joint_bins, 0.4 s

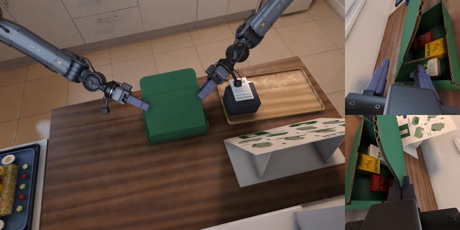R joints 49 47 -121 95 30 7 -6, 388 -90 929, 44 81 -39, 62 4 78, 7. L joints 44 52 -120 97 35 6 -8, 375 126 928, 52 -76 -38, -61 -3 -79, 50. Torso joints 612. Base. Camera 814 1 1594, -49 1 -87, 14 99 -7

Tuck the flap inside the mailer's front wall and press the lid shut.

128 128 128 128 128 128 128 14 142 146 121 133 124 141 135 135 127 128 128 128
